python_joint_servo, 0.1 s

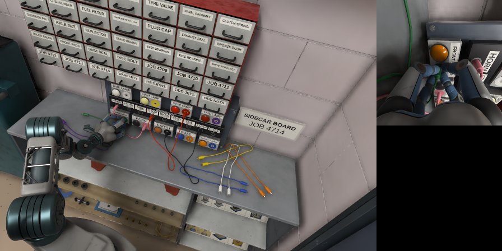R joints -82 51 66 99 62 -44 103, 673 249 756, 98 -15 -14, -1 -70 71, 5, tips 0 -12 157, 20 0 158, 0 12 157, -21 0 158. Torso joints 438. Base. Camera -96 -232 1644, 71 12 -70, 30 -94 14
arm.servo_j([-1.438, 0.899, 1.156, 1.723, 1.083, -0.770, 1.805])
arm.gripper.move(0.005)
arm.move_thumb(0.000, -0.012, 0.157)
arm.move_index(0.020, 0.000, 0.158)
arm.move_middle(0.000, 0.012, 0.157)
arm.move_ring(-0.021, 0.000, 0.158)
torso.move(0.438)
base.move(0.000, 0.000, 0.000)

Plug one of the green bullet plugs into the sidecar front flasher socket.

arm.servo_j([-1.397, 0.876, 1.163, 1.694, 1.051, -0.787, 1.775])
arm.gripper.move(0.000)
arm.move_thumb(0.000, 0.017, 0.138)
arm.move_middle(0.000, -0.031, 0.119)
arm.move_ring(-0.020, 0.000, 0.157)
